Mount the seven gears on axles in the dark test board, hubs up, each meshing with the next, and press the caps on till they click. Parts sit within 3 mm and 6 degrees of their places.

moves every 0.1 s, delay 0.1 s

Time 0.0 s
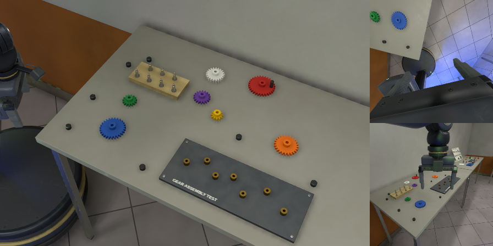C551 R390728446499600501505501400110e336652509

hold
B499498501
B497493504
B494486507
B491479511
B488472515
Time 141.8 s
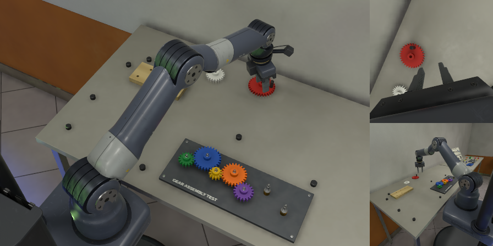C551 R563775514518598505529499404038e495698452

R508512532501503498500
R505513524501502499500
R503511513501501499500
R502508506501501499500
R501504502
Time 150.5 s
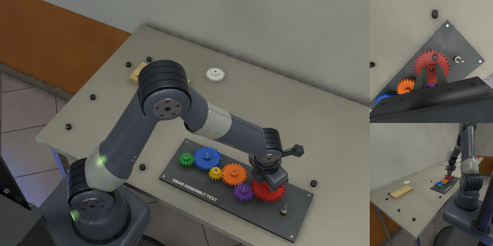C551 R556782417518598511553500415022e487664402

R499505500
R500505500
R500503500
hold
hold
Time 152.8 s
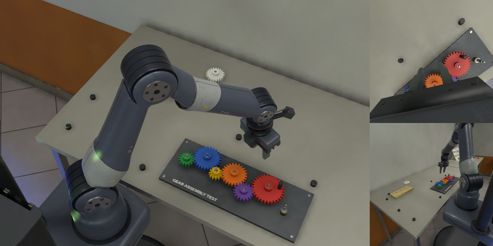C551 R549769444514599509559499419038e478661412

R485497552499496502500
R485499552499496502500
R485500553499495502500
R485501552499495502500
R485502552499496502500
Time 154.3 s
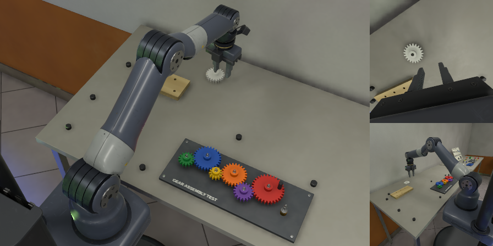C551 R527778530501600500578500437038e482694460

R491517531499498501500
R494517522500498501500
R497514512
R498510505
R500505501
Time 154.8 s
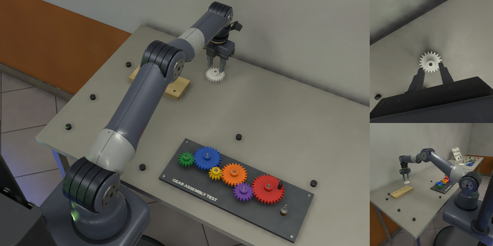C551 R525786539500600500579500439038e483709468

R500502500
R500500499
hold
hold
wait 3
R500498498
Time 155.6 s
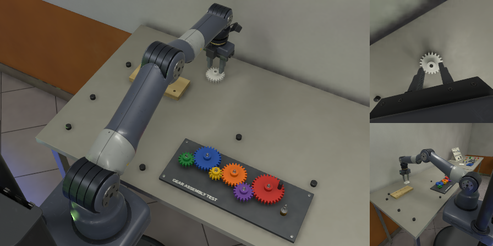C551 R525786539500600500579500439038e483709468

hold
hold
R500500499
hold
R500500499
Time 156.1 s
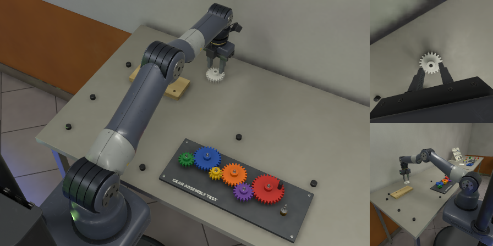C551 R525786539500600500579500439038e483709468

R500502500
R500506500
R500509500
R500510499500500500494
R500509499
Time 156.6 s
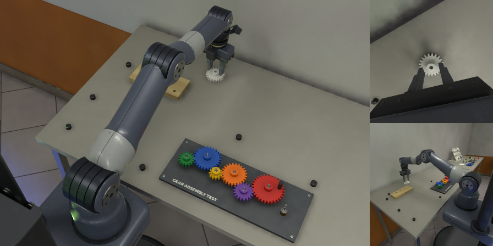C551 R525790539500600500579500439033e483711469

R500506499
hold
hold
R499499499500500500468
hold
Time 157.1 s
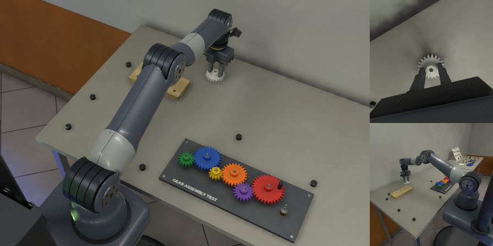C551 R525792539500600500579500439024e483712469

R500499499
hold
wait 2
R500495499
R500490498
R501482494
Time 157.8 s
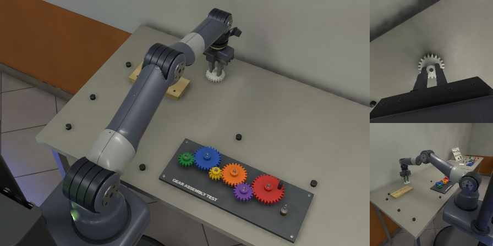C551 R525789539500600500579500439021e483711468

R503477488
R508473475500502500500
R511474463500503500500
R513476455500503500500
R514481452500504500500
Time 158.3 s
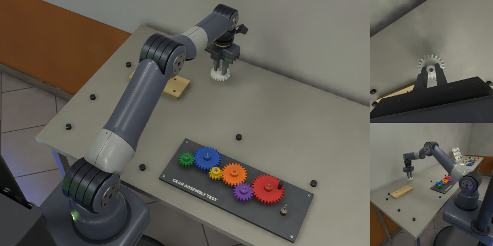C551 R530777524500600500577500436021e483692458

R516484450500504500500
R516486449499504500500
R515488448499504500500
R516489448500504500500
R516491448500504500500
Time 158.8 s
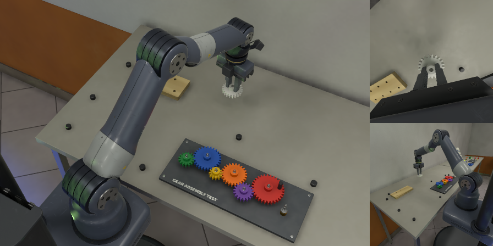C551 R538770497500600501572500430021e484677441

R516492448499504500500
R516493447499504500500
R516493447500504500500
R515495448500504500500
R516496447499504500500
